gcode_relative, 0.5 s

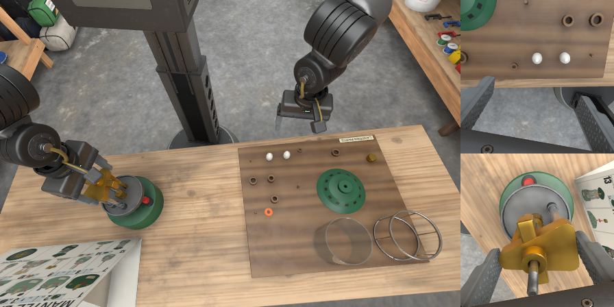R 538 34 235, -1 -1 -100, 100 3 -1, 80. L 293 503 208, 0 0 -100, 1 -100 0, 92. Base. Camera 651 413 735, -43 -13 -89, -17 98 -6

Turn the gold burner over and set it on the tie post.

T1 G91 G1 X0.2 Y0.0 Z-10.7 A0.0 B0.0 C0.0 S69.8
